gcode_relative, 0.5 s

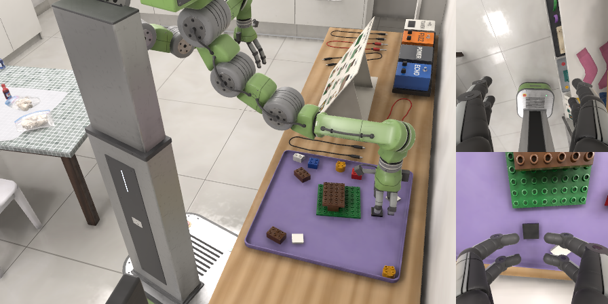R 171 -724 40, 0 1 -100, 91 42 0, 35, tips 19 -26 131, 18 25 131, -18 25 131, -18 -26 131. L 580 51 107, 0 0 -100, 0 -100 0, 126, tips 18 74 147, 18 -74 147, -18 -74 147, -18 74 147. Base. Camera -808 -1023 1068, 58 51 -64, 61 -79 -9

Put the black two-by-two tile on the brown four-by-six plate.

T1 G91 G1 X-0.1 Y-0.5 Z-0.7 A-0.1 B0.0 C0.4 S34.7
